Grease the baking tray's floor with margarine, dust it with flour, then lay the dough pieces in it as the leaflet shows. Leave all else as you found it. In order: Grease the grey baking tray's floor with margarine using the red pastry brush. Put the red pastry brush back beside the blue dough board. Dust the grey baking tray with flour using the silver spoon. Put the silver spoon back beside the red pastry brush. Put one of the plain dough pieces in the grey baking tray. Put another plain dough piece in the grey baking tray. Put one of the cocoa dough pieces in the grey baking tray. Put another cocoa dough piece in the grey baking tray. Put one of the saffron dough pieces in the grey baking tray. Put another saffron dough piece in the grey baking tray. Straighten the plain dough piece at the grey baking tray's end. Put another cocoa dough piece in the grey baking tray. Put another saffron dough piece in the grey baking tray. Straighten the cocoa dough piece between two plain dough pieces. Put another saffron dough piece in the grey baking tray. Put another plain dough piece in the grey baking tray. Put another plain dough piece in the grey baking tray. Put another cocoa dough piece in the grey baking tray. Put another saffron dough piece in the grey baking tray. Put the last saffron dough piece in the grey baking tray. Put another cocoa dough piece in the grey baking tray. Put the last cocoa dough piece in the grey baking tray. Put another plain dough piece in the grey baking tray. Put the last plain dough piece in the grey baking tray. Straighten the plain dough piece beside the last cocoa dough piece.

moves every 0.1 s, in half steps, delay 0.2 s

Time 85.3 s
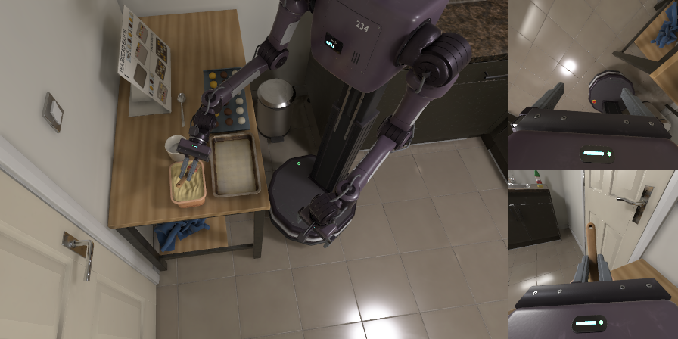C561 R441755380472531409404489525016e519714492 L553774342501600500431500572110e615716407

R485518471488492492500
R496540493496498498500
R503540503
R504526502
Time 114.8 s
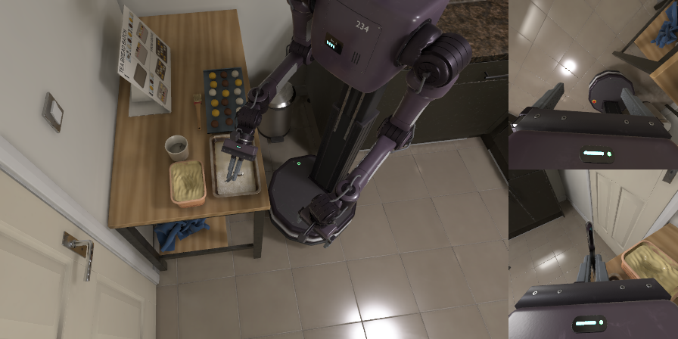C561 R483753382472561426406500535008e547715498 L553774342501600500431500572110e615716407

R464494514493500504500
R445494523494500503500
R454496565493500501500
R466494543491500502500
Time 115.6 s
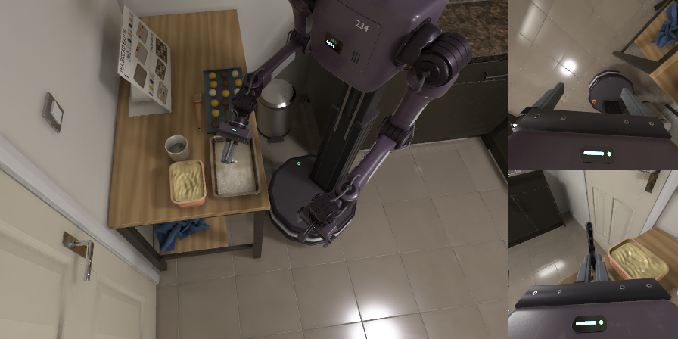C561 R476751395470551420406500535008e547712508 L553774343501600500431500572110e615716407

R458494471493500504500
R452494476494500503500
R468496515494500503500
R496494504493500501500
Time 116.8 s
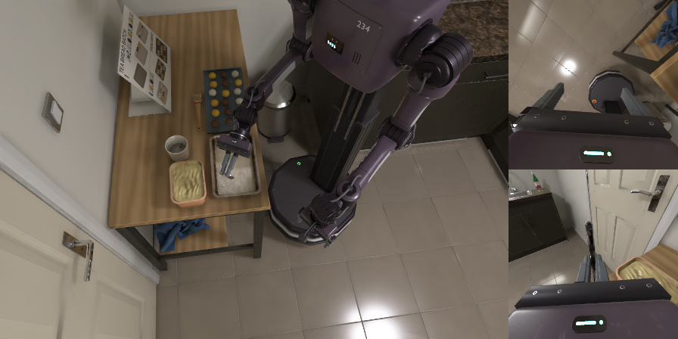C561 R477749382467537413406500535008e547714501 L553774342500600500431500572110e615716407

R540494497493500504500
R550496498493500504500
R566498538493500501500
R550496538491500502500
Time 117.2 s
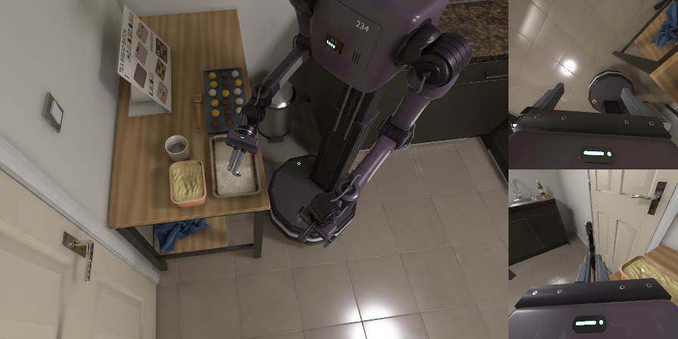C561 R484748386467532411406500535008e554712505 L553774343500600500431500572110e615716407

R517494501490500504500
R495496483494500503500
hold
R499500499
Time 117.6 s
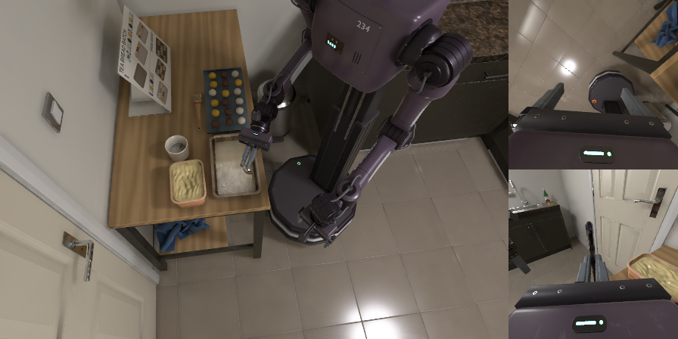C561 R494748390466525409406500535008e561708511 L553774342500600500431500572110e615716407

hold
hold
hold
hold
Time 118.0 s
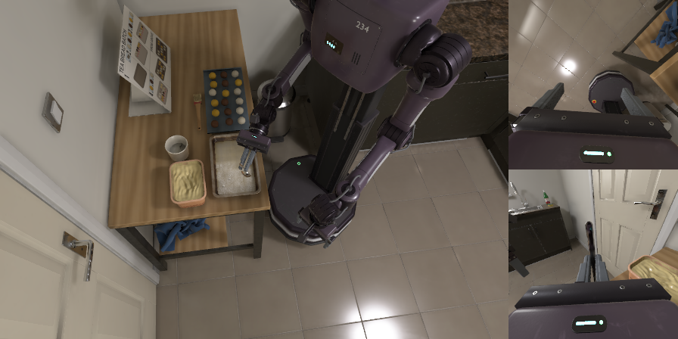C561 R492748388466525409406500535008e560709510 L553774342501600500431500572110e615716407

R500500503
hold
hold
R468496518500510492500
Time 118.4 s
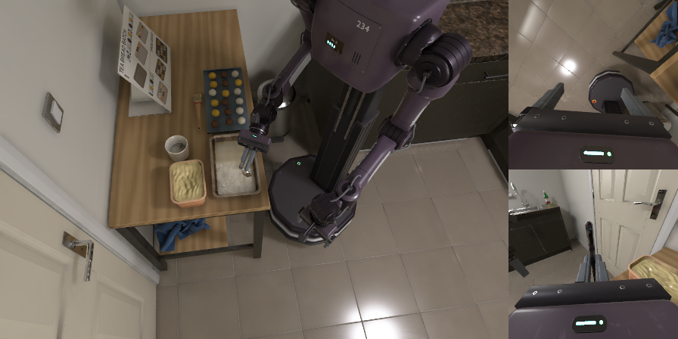C561 R493748388466525409406500535008e560709510 L553774342501600500431500572110e615716407

R433496536504520483500
R415496546505522482500
R408498550507524483500
R405498550506526486500
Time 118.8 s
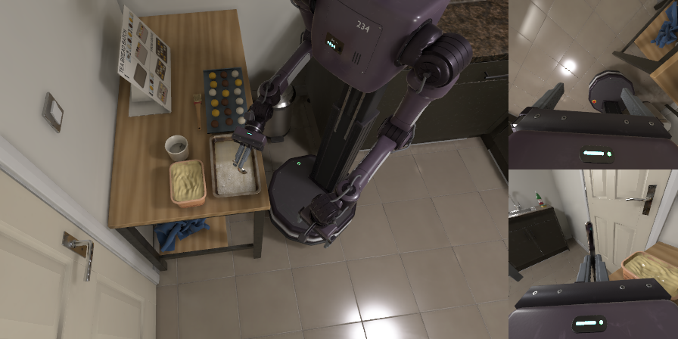C561 R485748392461529412409505542008e560709509 L553774342500600500431500572110e615716407

R405500550506528489500e486510478
R404500551509530492500e487510474
R407500552510532496500e485512471
R405498553510534496500e480512469
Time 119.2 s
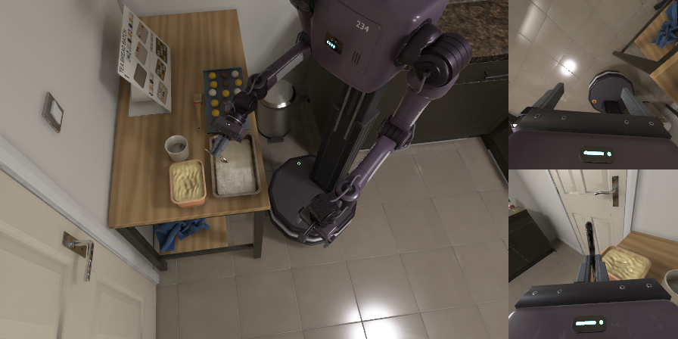C561 R464748403448537423420513559008e557711507 L553774342501600500431500572110e615716407

R406498554510534499500e475512466
R406500554508534500500e474512465
R408500556508534503500
R408498559508534506500
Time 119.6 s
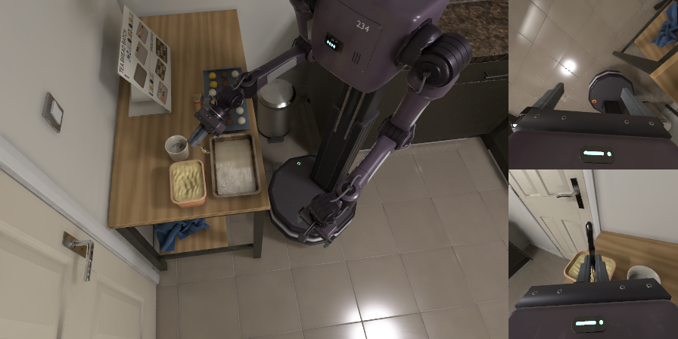C561 R443748415433544441438509578008e553713500 L553774342500600500431500572110e615716407

R410500559505534509500
R418512558504532510500
R429524550504528510500
R460518530502516509500
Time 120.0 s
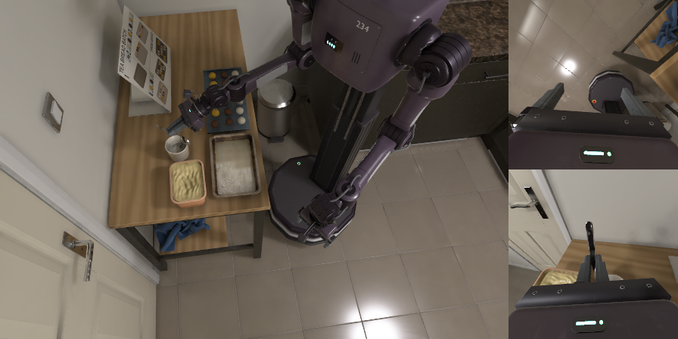C561 R422748427418544463460503592008e545716493 L553774342501600500431500572110e615716407

R490504509
hold
R506496500500500500500
hold
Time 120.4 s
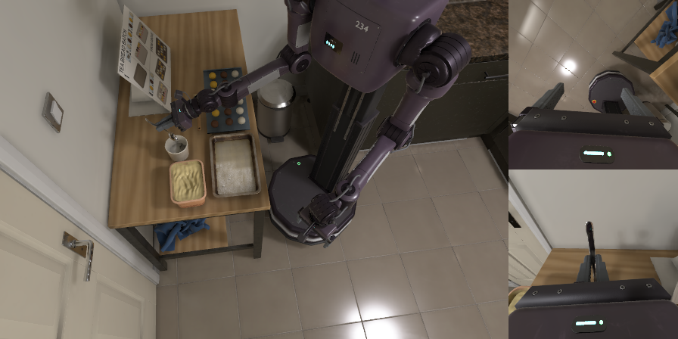C561 R412752434412540474472500596008e540716489 L553774342501600500431500572110e615716407

R500504500
R499526499
R499548499
R499556499
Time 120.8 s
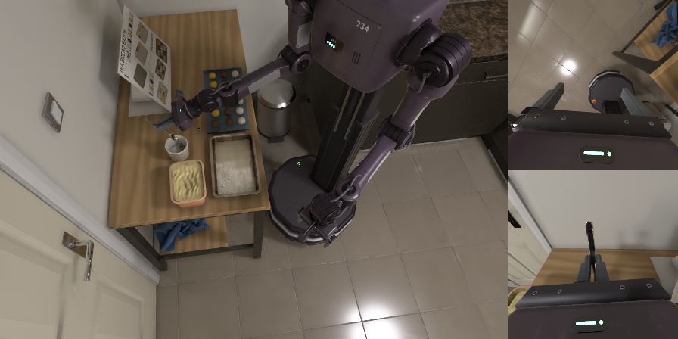C561 R412752434412540474472500596008e540716489 L553774342501600500431500572110e615716407

R499556499
R500558500
R499554499500500497500
R500540500504500486500
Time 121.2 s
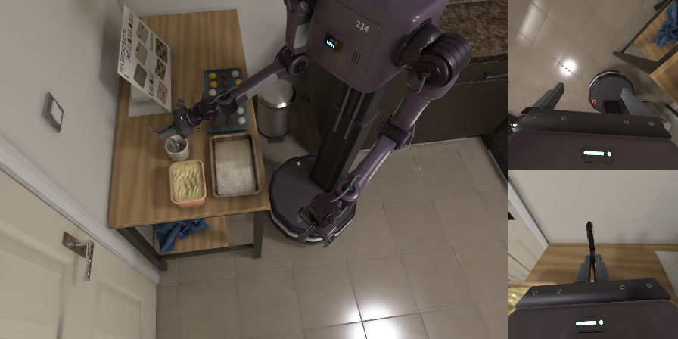C561 R411764433412540474472500596008e537716487 L553774342501600500431500572110e615716407

R500522500509500474500
R500516500510500467500
R499514499510500467500
R497514500509500468500
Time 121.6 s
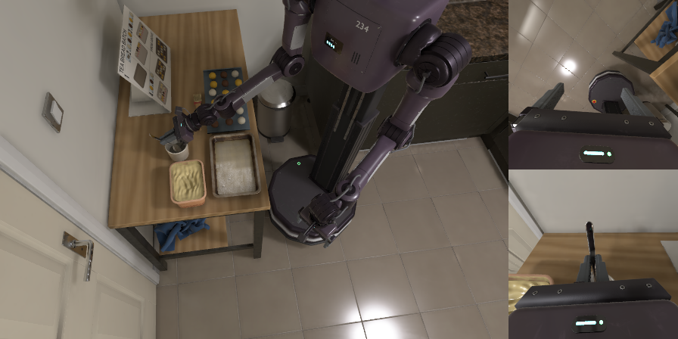C561 R411774433417549476472500596008e533716485 L553774342501600500431500572110e615716407

R494512500509500468500
R490506498510500467500
R486498496510500467500
R486492496510500467500
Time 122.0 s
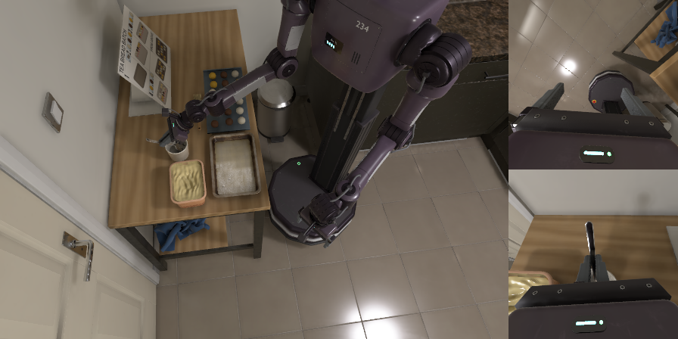C561 R409777433432570480472500596008e526715482 L553774342501600500431500572110e615716408

R486490496509500468500
R489488497509500468500
R489482497510500469500
R487464498510500472500
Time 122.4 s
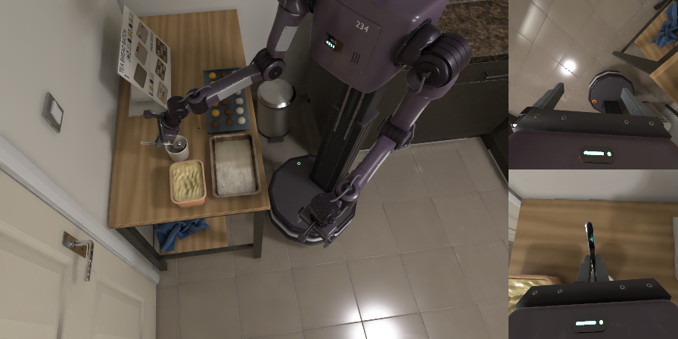C561 R406777432452586486472500596008e514712476 L553774342501600500431500572110e615716408

R489452497507500478500
R496464498502500487500
hold
hold
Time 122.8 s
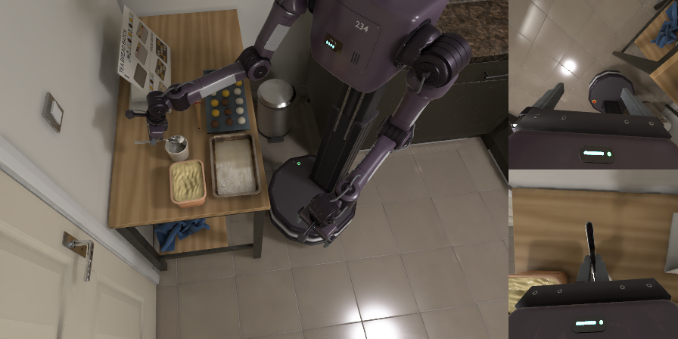C561 R403770431471595492472500596008e502706471 L553774342501600500431500572110e615716408

hold
hold
hold
R501498499
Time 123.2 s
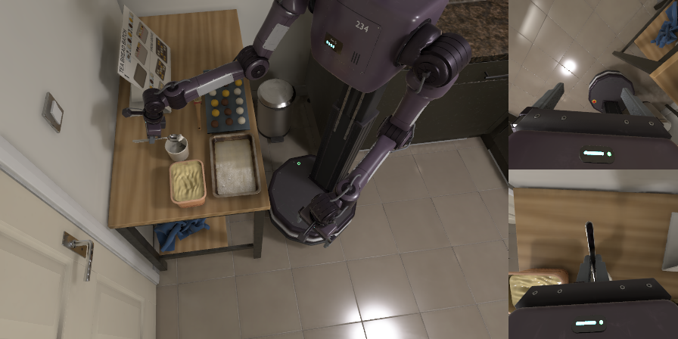C561 R403769431473596492472500596008e501705471 L553774342501600500431500572110e615716408

R502498496
hold
hold
hold
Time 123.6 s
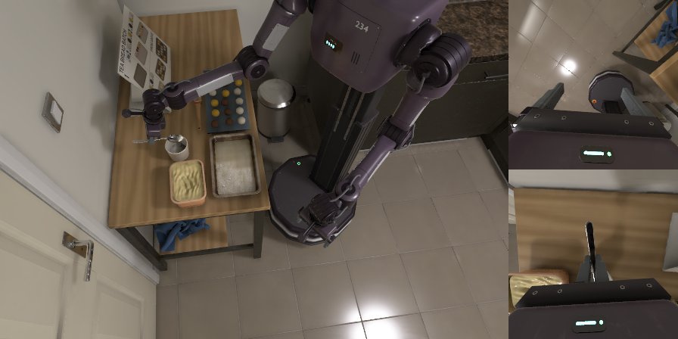C561 R402769430473596492472500596008e501705470 L553774342501600500431500572110e615716408

hold
Re486496515
Re482496524
Re480494523
Re479492522
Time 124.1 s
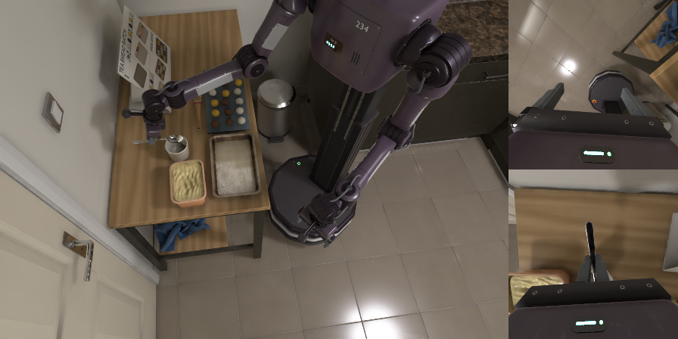C561 R402769430472596492472500596008e500705472 L553774342501600500431500572110e615716408

Re478490520
R508494503499494499500e485496519
R521486505496480501500e509510522
R537478505494470505500e533520522
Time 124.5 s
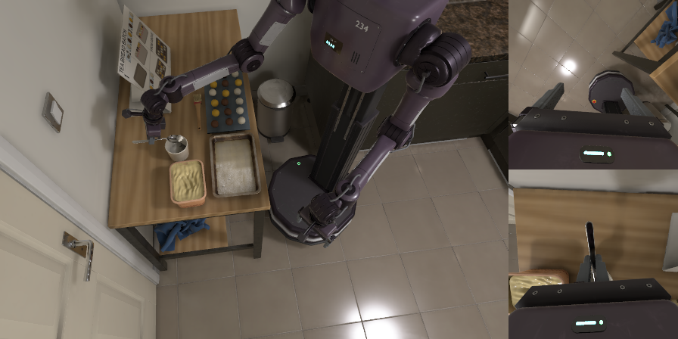C561 R403769430473596492472500596008e497704478 L553774342501600500431500572110e615716408

R558472493494466505500e547524514
R573468480493466504500e551526506
R580468466494466503500e553524496
R585468456497466503500
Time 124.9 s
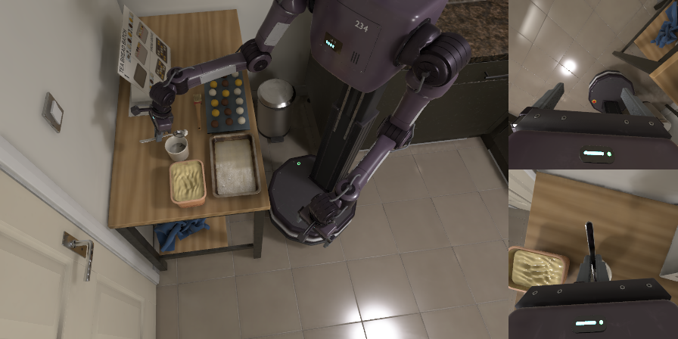C561 R412764430472594482451503587008e503708483 L553774343501600500431500572110e615716408

R589470452497466503500
R592470453497466503500
R592470453497466503500
R592470453499468501500
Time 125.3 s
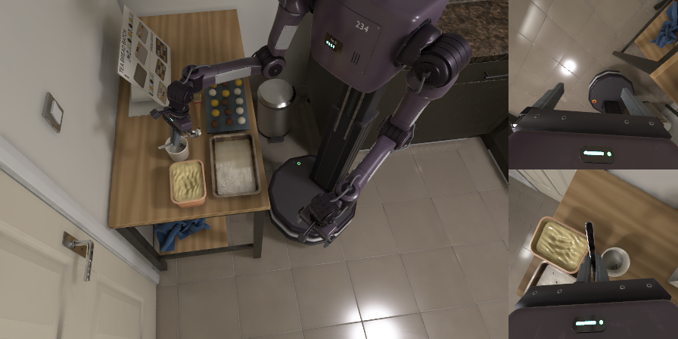C561 R431757420476593472430503571008e516713481 L553774342501600500431500572110e615716408

R592472453499468501500
R592478453496470501500
R595484453496470501500
R592492453496472504500
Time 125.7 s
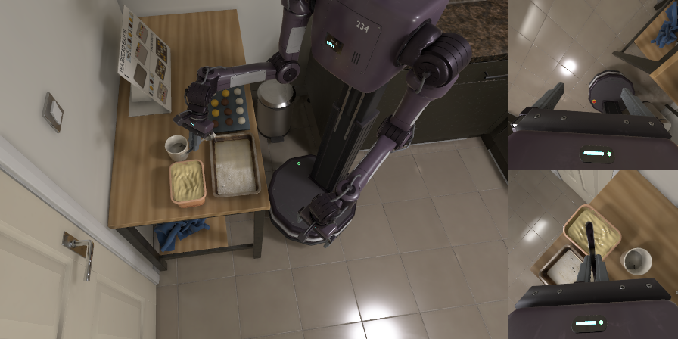C561 R450751410482592465415503552008e529715476 L553774342501600500431500572110e615716408

R586508452494478505500
R573532453494486505500
R547560460493496504500
R524566473493502504500
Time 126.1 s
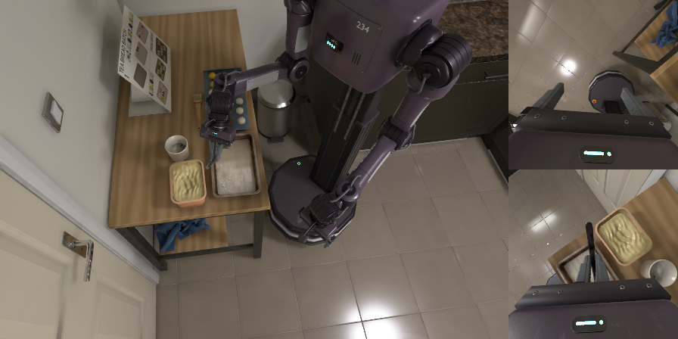C561 R470752399485590459406501535008e537716480 L553774342500600500431500572110e615716408

R508538490494502503500
hold
hold
hold
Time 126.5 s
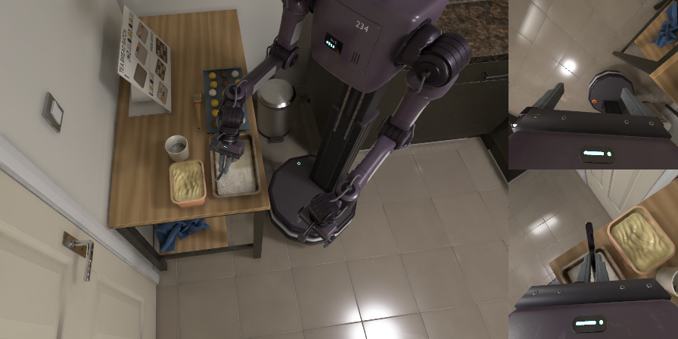C561 R475762394484588455406500535008e529716494 L553774342501600500431500572110e615716407

R500498500
R500498503
R511490530488500505500
R522478564474500510500
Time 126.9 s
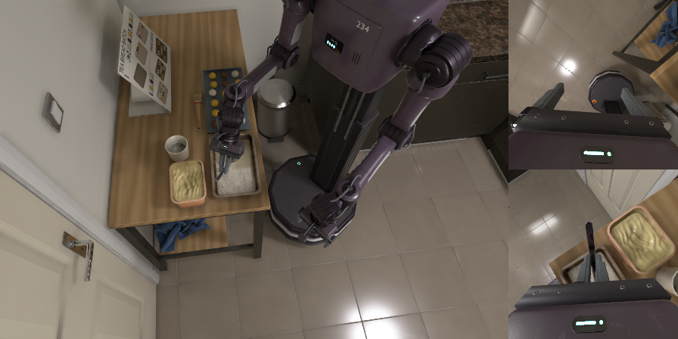C561 R475762394483588455406500535008e529716494 L553774342501600500431500572110e615716408

R493474544475500509500
R449482500486500505500
R437494508493500504500
R451496550494500503500
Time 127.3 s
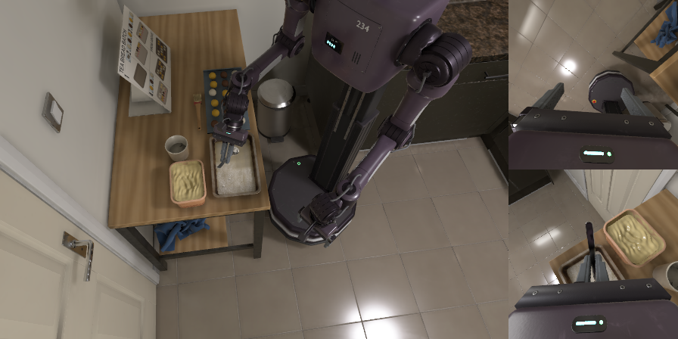C561 R474758402479580443406500535008e534714507 L553774343500600500431500572110e615716408

R459494556494500503500
R461490532493500501500
R470492548494500503500
R484494578493500504500
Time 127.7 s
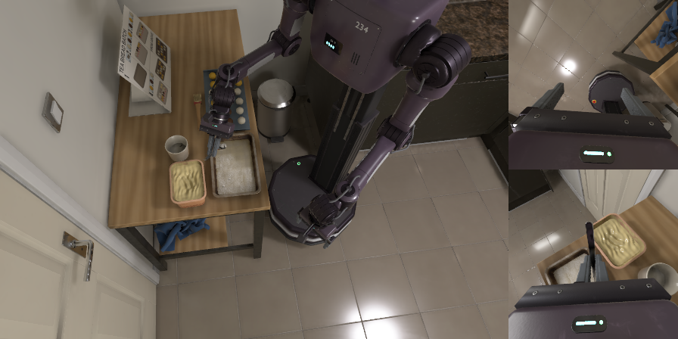C561 R462757409477576439406500535008e532713508 L553774342501600500431500572110e615716407

R505494557493500504500
R525492510494500503500
R545492514494502503500
R564494547493500501500
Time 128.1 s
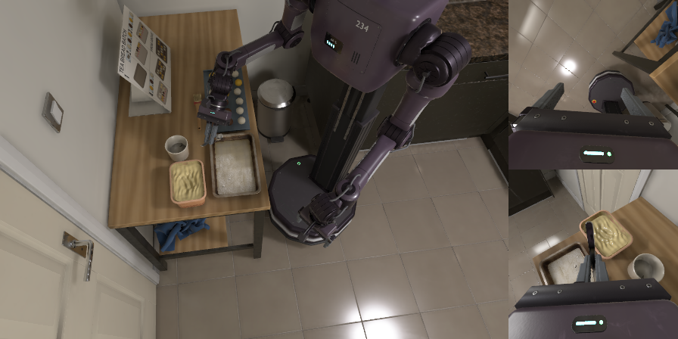C561 R461756420476573436406500535008e534711516 L553774343501600500431500572110e615716408

R559494530491500502500
R546492486493500504500
R550494496494500503500
R563496535494500503500
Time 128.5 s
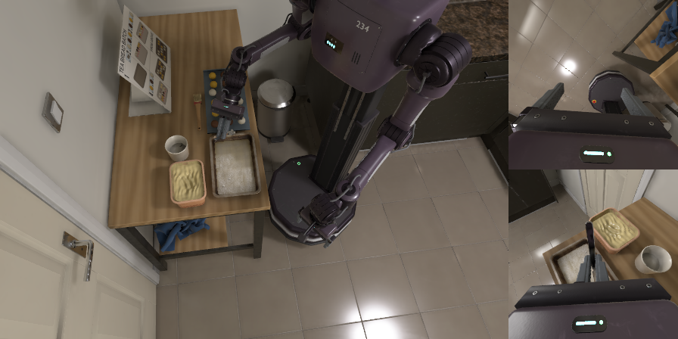C561 R472754425474568432406500535008e546707523 L553774342500600500431500572110e615716407

R549494510493500504500
R523492450491500502500e516514467
R515494441493500501500
R523496469494500503500
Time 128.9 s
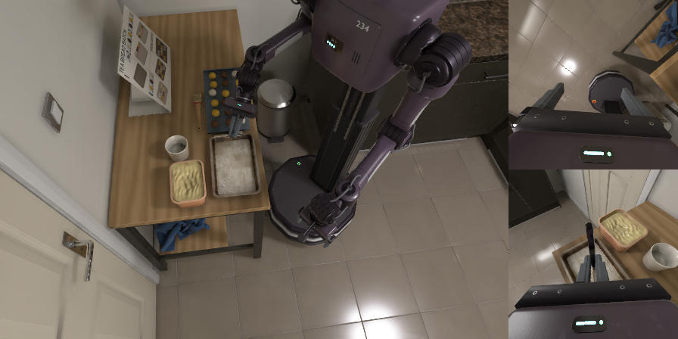C561 R482753425473564428406500535008e558702526 L553774343500600500431500572110e614716407

R513496464493500504500
R494492436493500504500
R497492449494500503500
R506494486494500503500
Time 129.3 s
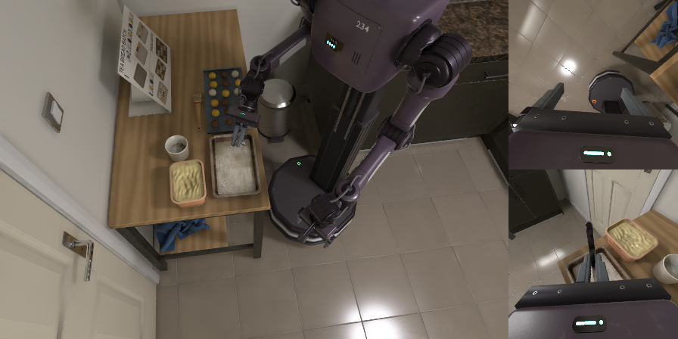C561 R484753413472560425406500535008e560704520 L553774342501600500431500572110e614716407

R486496496493500501500
R453494486491500502500
R445494517493500504500
R458496564494500503500
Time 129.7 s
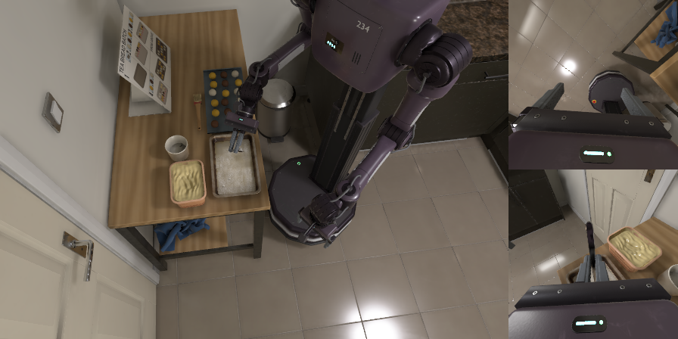C561 R481751408471556422406500535008e558707516 L553774342500600500431500572110e615716407

R456494547493500501500
R442494498491500502500
R444494507493500504500
R459496550494500503500
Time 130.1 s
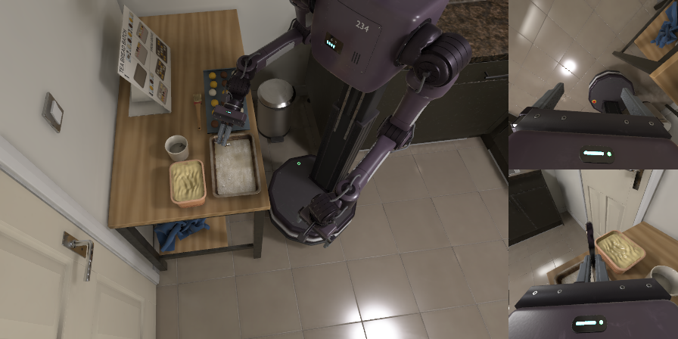C561 R470750415470551419406500535008e551708519 L553774343501600500431500572110e615716407

R483496556494500503500
R504494537494500503500
R521494548493500504500e531484520
R534496574493500504500e548470535
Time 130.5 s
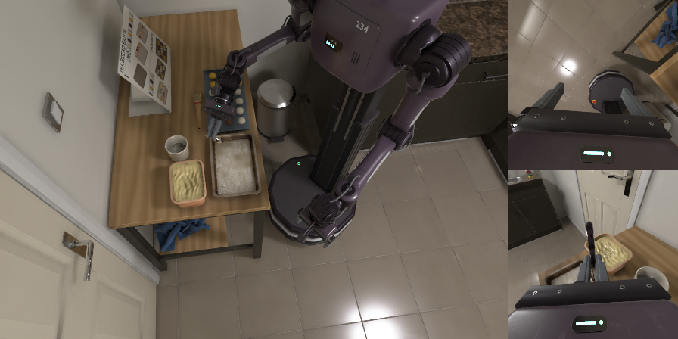C561 R462750422469546417406500535008e546708521 L553774342501600500431500572110e615716407

R539494543494500503500e543476521
R538494485493500501500
R549496491491500502500
R568498533493500504500
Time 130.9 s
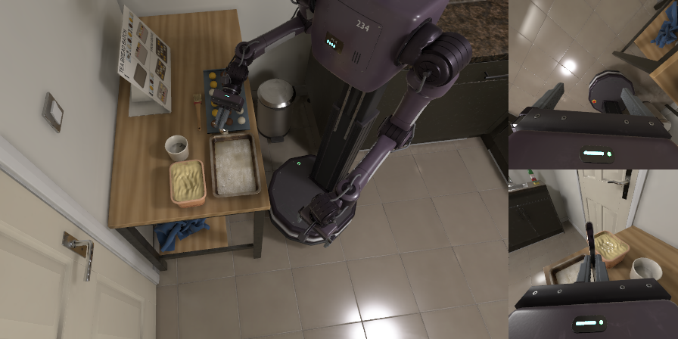C561 R469749432468541415406500535008e554703527 L553774343501600500431500572110e615716407

R559496515493500504500
R536494459493500504500
R533496465494500503500
R546498507494500503500
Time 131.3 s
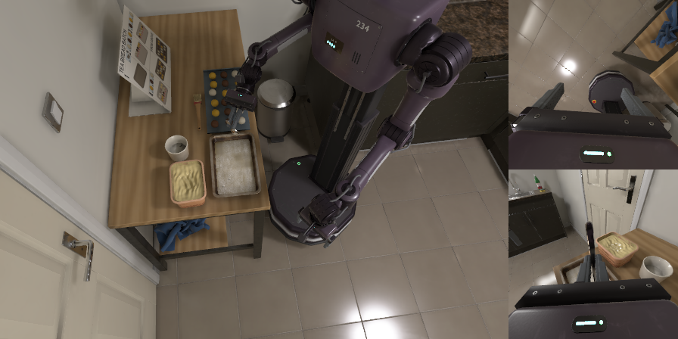C561 R481748432467536413406500535008e565698527 L553774342500600500431500572110e614716407

R536496513491500502500
R510494491491500502500
R495496483
R498500491499500501500
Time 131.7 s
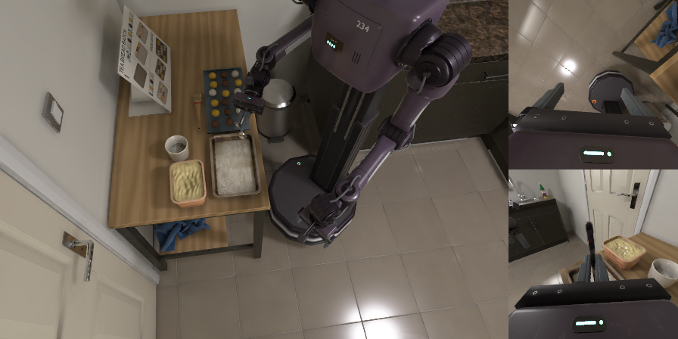C561 R488748430466530411407500535008e571695526 L553774342501600500431500572110e614716407

hold
hold
hold
R501498501
